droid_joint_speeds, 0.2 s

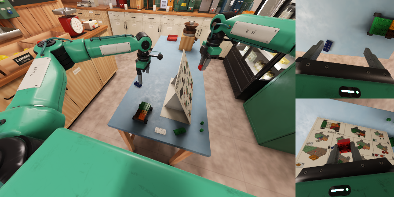R joints 109 19 -108 66 -69 87 -68, 725 -130 247, 0 -1 -100, -94 -35 0, 30. L joints 96 40 -93 95 94 -91 -38, 621 200 172, 0 0 -100, -100 6 0, 110. Torso joints 566. Base. Head 17 50. Camera 130 23 573, 61 19 -77, 30 -95 0

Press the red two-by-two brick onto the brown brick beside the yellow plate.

[0.29, 0.03, 0.09, 0.53, 0.13, 0.07, 0.70, 0.82, 0.00, 0.00, 0.00, 0.00, 0.00, 0.00, 0.00, 0.00, -0.003, 0.000, 0.000, 0.00, 0.00, 0.00]
